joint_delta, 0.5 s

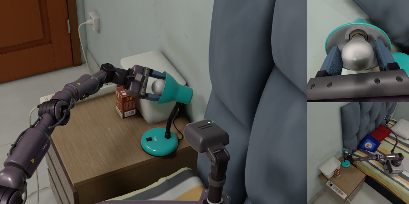R joints -6 79 -24 29 -52 59 134, 658 -162 225, 35 -88 -33, -82 -12 -56, 65. Camera -603 -583 1260, 73 26 -64, 34 -94 2

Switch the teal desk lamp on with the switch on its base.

R454423547628423508281495
